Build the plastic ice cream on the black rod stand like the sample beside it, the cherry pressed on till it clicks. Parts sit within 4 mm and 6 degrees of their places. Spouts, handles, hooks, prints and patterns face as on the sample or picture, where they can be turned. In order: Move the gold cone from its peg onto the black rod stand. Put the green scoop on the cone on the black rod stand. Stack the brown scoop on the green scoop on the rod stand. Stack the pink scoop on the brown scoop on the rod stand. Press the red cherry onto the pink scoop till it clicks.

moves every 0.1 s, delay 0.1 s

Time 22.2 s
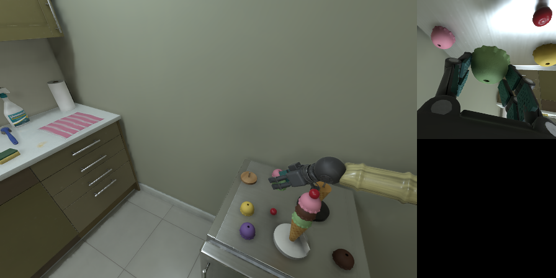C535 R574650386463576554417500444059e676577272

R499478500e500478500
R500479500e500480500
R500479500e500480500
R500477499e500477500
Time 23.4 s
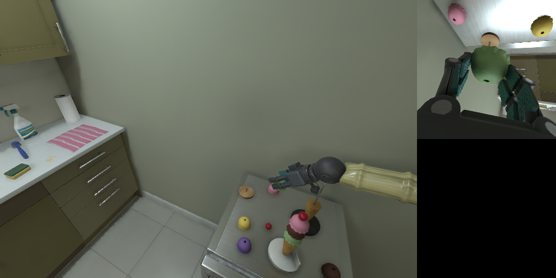C535 R574650386463576554417500443059e676577272

R500491500e499485502
Re500496500
hold
Re500500500
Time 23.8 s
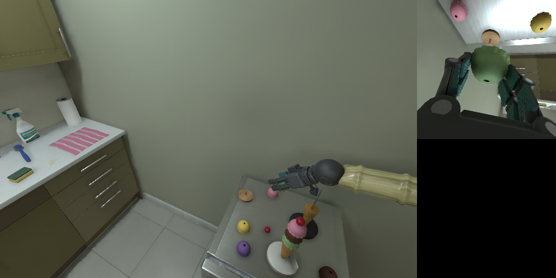C535 R574652386463576554418500443059e676577272

hold
hold
R499490499500501500500
R503479499500503500500
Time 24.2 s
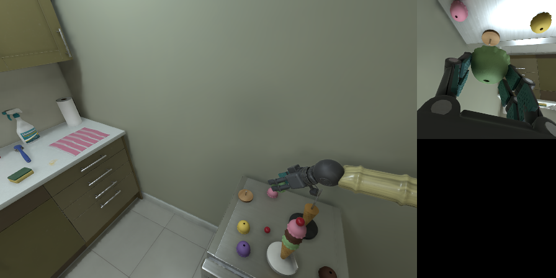C535 R574653386463576554417500444059e676578272

R513473496500507500500
R524472492500511500500
R534473489500513500500
R540477488500514500500
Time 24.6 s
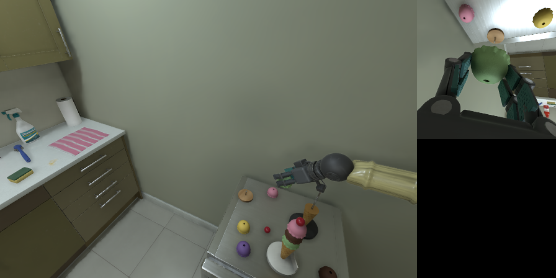C535 R581641384470576558411500454059e679577261

R543483487500514500500
R544486487500514500500
R543490487500513500500
R540491488500512499500
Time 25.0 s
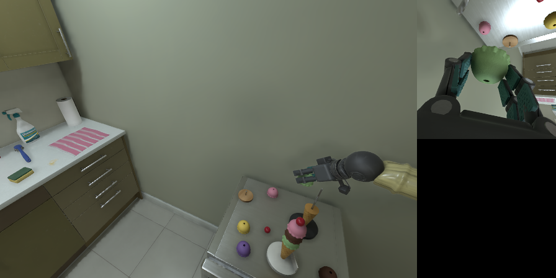C535 R600634378482576563404500473059e682582245

R531494490500510499500
R521495494500507500500
R510498497
hold
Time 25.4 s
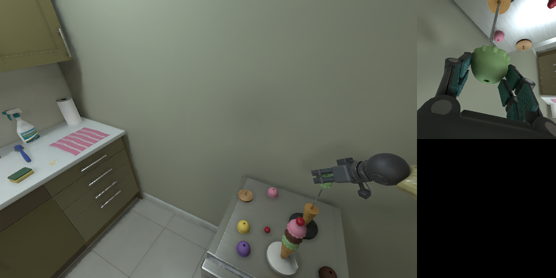C535 R612632375490576565401500485059e683585237

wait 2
R499499500
hold
R499498500
hold
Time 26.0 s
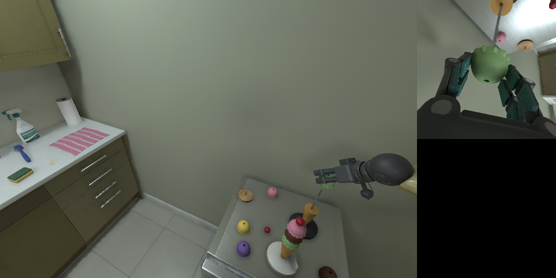C535 R613632375490576565401500485059e683585237

hold
hold
R498510500
R498521500
R499522500
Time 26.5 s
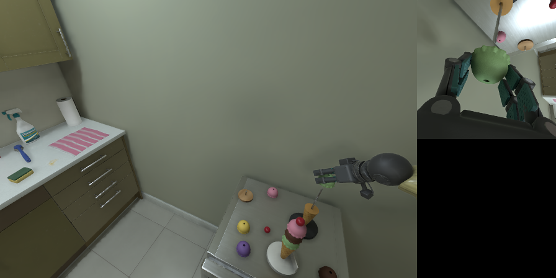C535 R612634375490576565401500485059e683585237

R499517500
R499514499
R499514499
R499524499
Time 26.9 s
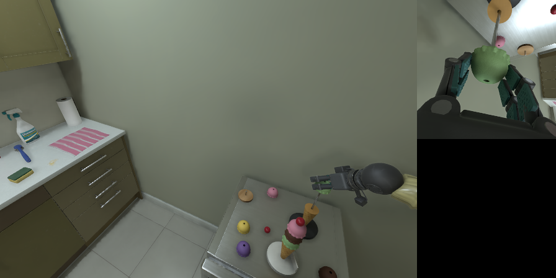C535 R612643375490576565401500485059e683585238

R499535500
R499543500
R499547500e499504512
R499545500e498504513
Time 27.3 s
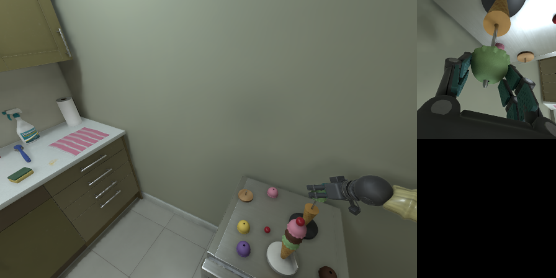C535 R612658375490576564401500485059e682586242

R499539499e498503512
R499526500e498500510
R499515499500500500519e499501506
R498505499e500500502
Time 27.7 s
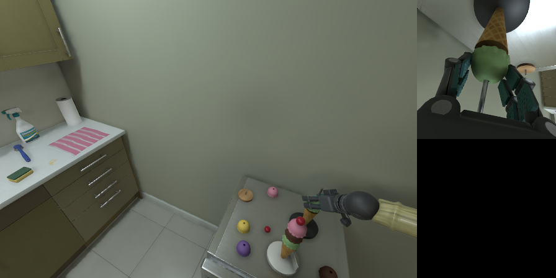C535 R612673375490576564401500485059e682586246

Re500500501
hold
hold
R499499500
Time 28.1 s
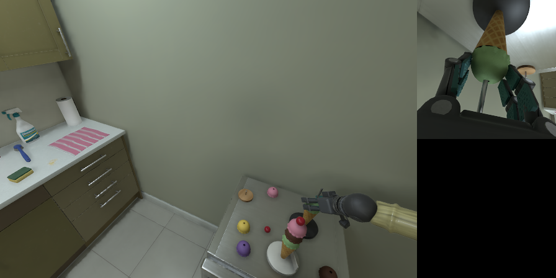C535 R612673375490576565401500485059e682586246

hold
hold
hold
hold
R500492492
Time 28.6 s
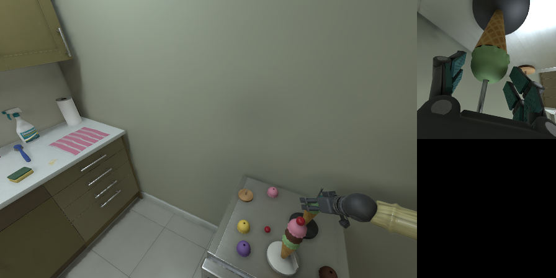C535 R612673375490576565401500485078e682586246

R502485482
R504485467498499500500
R505493456497497499500
R505507452496496499500
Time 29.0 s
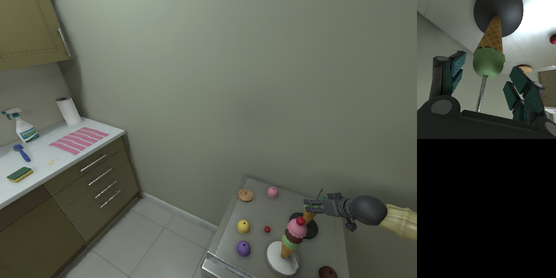C535 R614669365490577563401500484078e683589230

R504521451494496499500e498507457
R504529453494496499500
R503531455494496499500
R503531454494496499500
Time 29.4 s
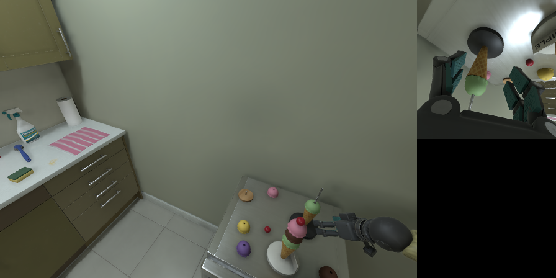C535 R616678344487581557402500478078e682592213

R502531453494496499500
R501528454494496498500
R499524457494496498500
R498517465495497499500
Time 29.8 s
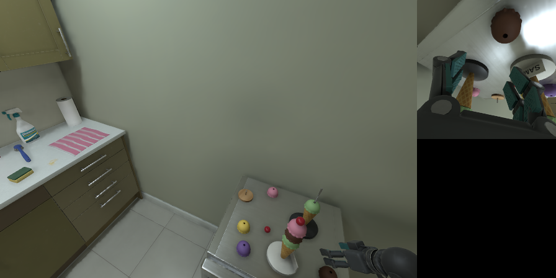C535 R617689327486585550404500473078e680593203

R498511475497498499500
R499505487
hold
hold
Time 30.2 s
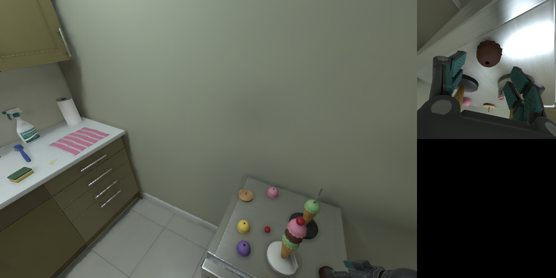C535 R616695316486588546405501470078e678592196

hold
R498507504
R497515508
R496522512499500500500
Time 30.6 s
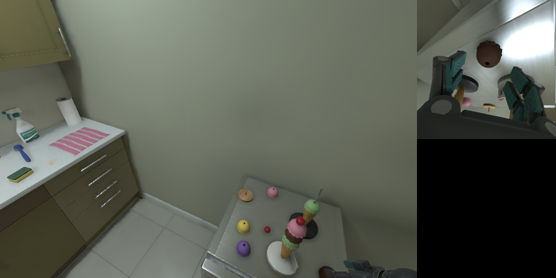C534 R616697317486588546405500470078e680592200

R495526514
R495525513
R496519510
R497512506
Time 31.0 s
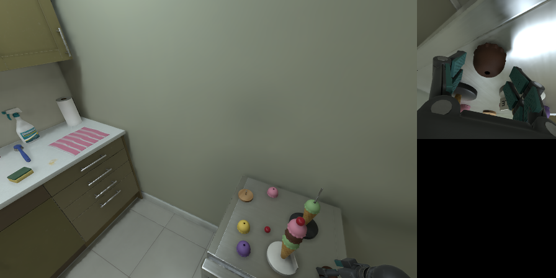C535 R614707322486588545405500470078e682592215

R498506503
R499502501
hold
hold
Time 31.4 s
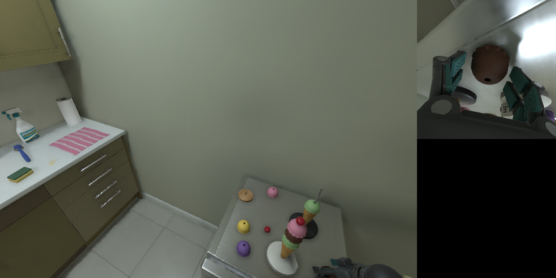C535 R614710323486588545405500470078e682592218

R499499500500500500478
hold
hold
R500500500
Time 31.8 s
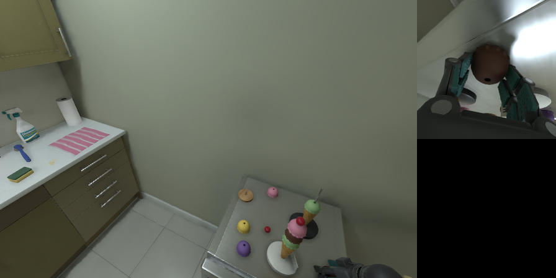C535 R614710323486588545405500470059e682592218

R500498500
R500490501500501500500
R500480503500503500500
R500468510500505500500
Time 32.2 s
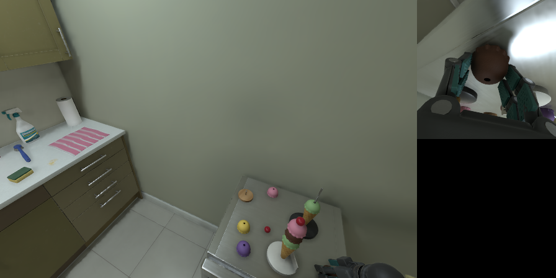C535 R614706324487588545404500472058e682592215

R500460517500507500500
R501456523500508500500
R501454526500508500500
R501454526500507500500
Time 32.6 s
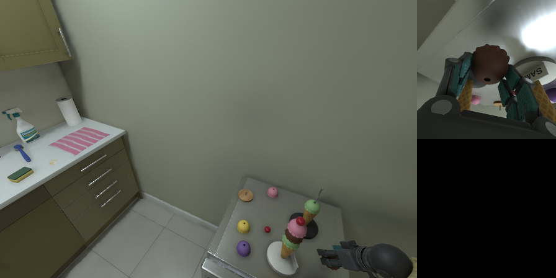C535 R615687333492588546401500483058e682592213

R500454526501506499500
R500454526501506499500
R499454526500506500500
R499454526500507500500
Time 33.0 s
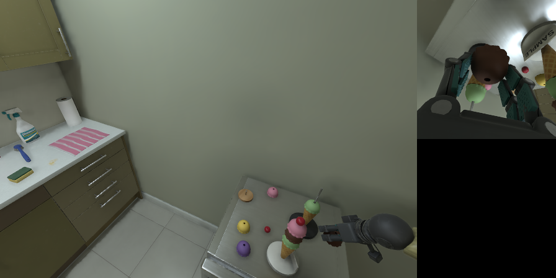C535 R615668344496588547400500492058e683592219

R499454526500507500500
R499454526500507500500
R499454526500508500500
R497455528500509499500
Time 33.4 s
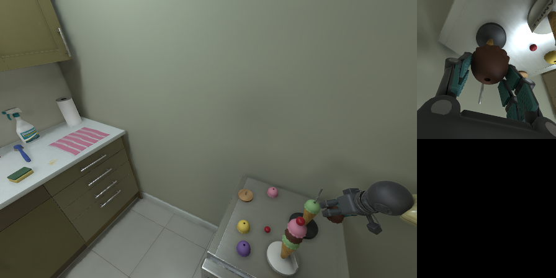C535 R615650353500588547400499502058e683589227

R496458531500509499500
R496464536501509500500
R496471537501508500500
R497480531500506500500
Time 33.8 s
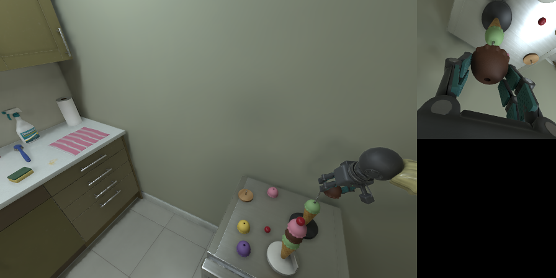C535 R613632369507588547401499516058e682580247

R498487522500504499500
R499493511
R499497503501501500500
hold
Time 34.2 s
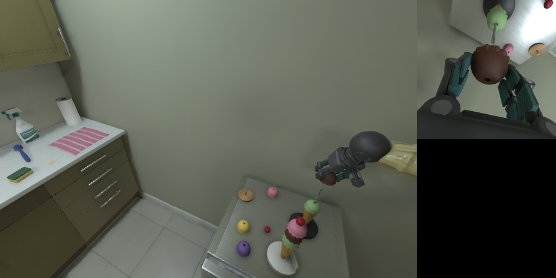C535 R613629376509588546402500520058e681576254

hold
hold
hold
R499500499
hold
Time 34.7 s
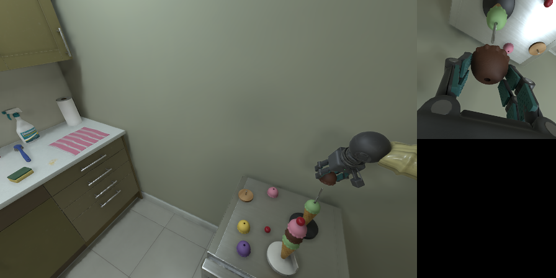C535 R613629375509588547402500520058e681577253

hold
hold
R500510500
R500520499
R500525499
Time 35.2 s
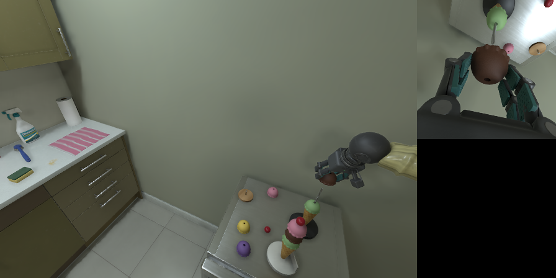C535 R613632375509588547402500520058e681577253

R499524499
R499518499
R499513499
R499513500
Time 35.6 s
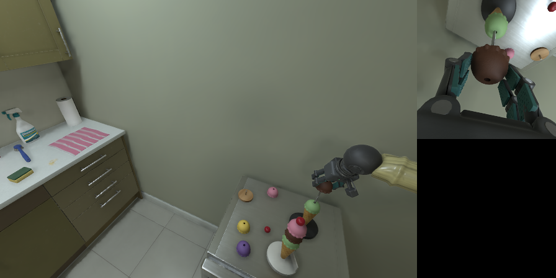C535 R613641375509588547402500520058e681578254

R499517500
R499527500
R499536500e500509505
R499538499e499509506
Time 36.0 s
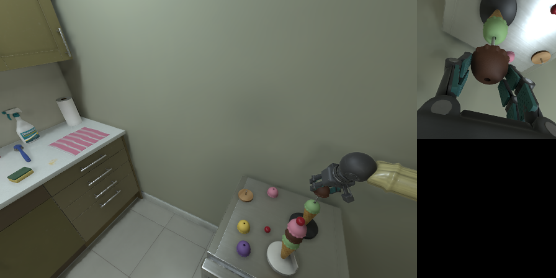C535 R613651375509588547402500520058e681580256

R500533499
R499521500
R498512499500500500519
R499504499
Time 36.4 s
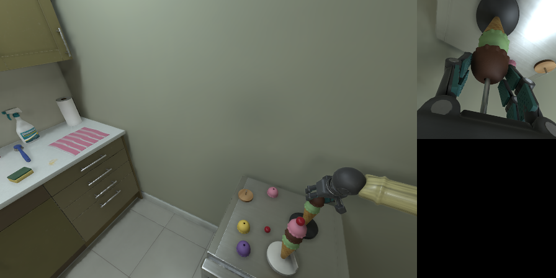C535 R613663375509588547402500520058e680582258

hold
hold
hold
hold
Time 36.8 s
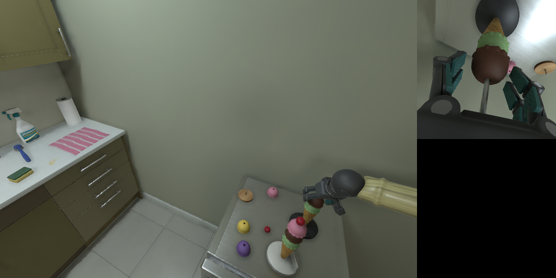C535 R613664375509588547402500520078e680582258

R501492509
R503484520
R501479533500502500500
R497480541501505499500
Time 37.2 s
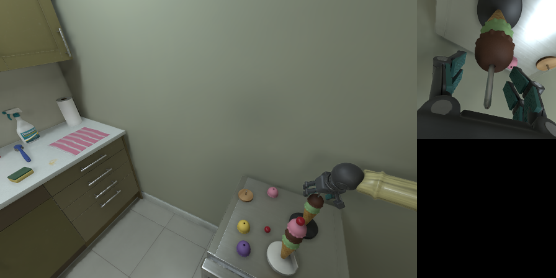C535 R614660381509588547402500520078e679581260

R490489541503510499500
R483501536505515498500e483495548
R476515530506518498500
R472527526506519498500
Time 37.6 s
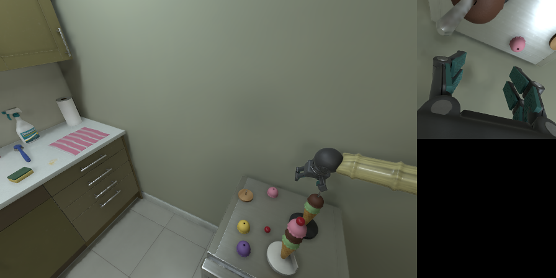C535 R609657397519586548407500537078e674576278

R469536522505518497500
R468541519504518496500
R468543517504517497500e463520556
R469543516504516497500e462525552
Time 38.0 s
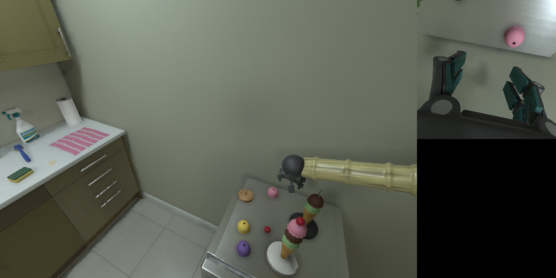C535 R597673407535582546420500560078e661579302

R470542516504515497500e459527548
R472539517504514497500e458526544
R477530514503511497500e464521534
R484521510502507498500e475515522
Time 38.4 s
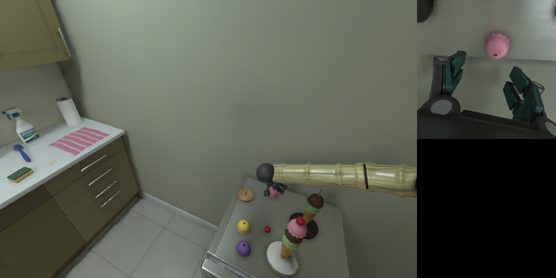C535 R585691414548578541435500576078e644590323

R492510505501503499500e488509510
R498503501500501500500e496504503
hold
hold
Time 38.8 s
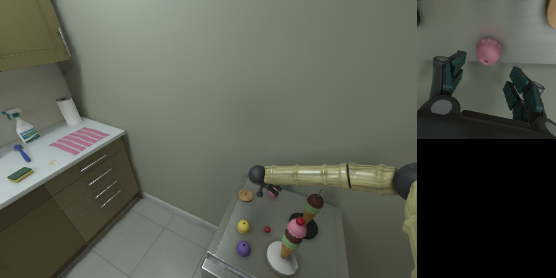C535 R582695416551577539439500579078e636595329

R504507502
R509514506
R514522509
R515525511
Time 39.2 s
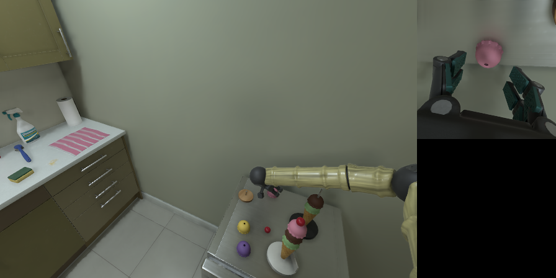C535 R585701419551577539439500579078e636597329

R515524510
R511519508e498513500
R506511505
R503506503
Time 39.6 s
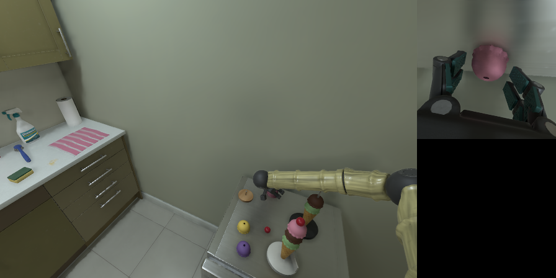C535 R590709422551577539439500579078e635601329

hold
hold
R499499499501500500478
hold
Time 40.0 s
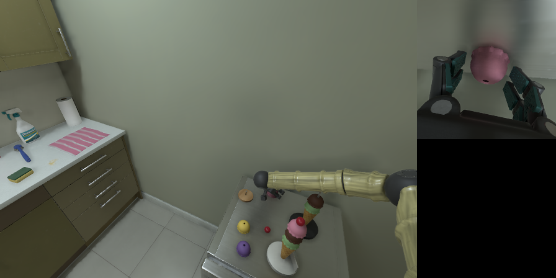C535 R591709423551576540439499579077e635601329

hold
hold
R500498500
R500489500
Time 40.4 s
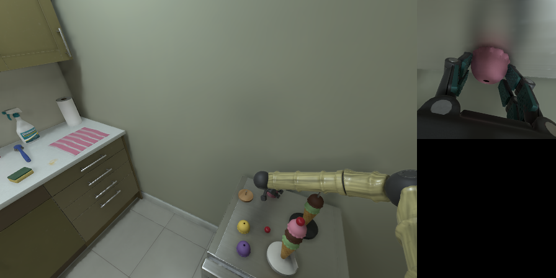C535 R591709422551576540439499579059e635601329

R501478498500501500500
R503465492499502500500
R506456485499502500500e519477486
R508452481500502500500e522476482
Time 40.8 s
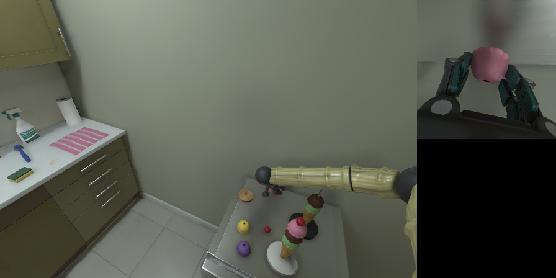C535 R592695419551577539440499580059e640593326

R510452478500503499500e522478480
R511452478500503499500
R511453478
R511453477499502500500e522480475
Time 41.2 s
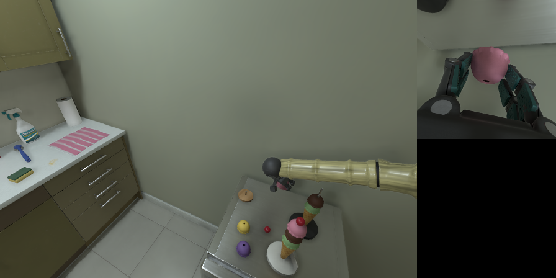C535 R597676410553576538443499582059e650584317

R510452477499503500500e519482476
R511453477500503500500e519482475
R511453477500503499500e518483475
R511451477500503499500e515480476
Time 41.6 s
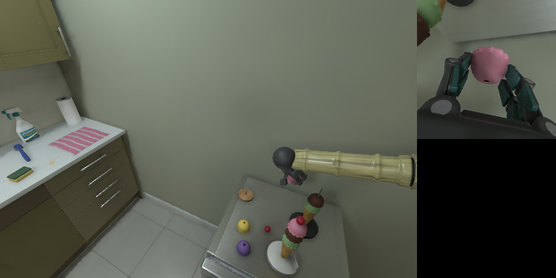C535 R602656400553576536445499584059e658577306

R511456474499503499500e515486475
R513457471499504500500
R516461467500504500500
R517472462500504500500
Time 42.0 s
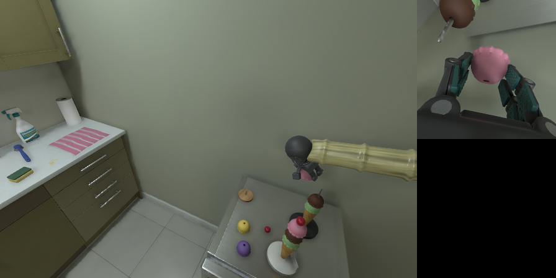C535 R607639390555577534449499586059e664571297

R517481461
R515489468499503499500
R510494477
R505498488
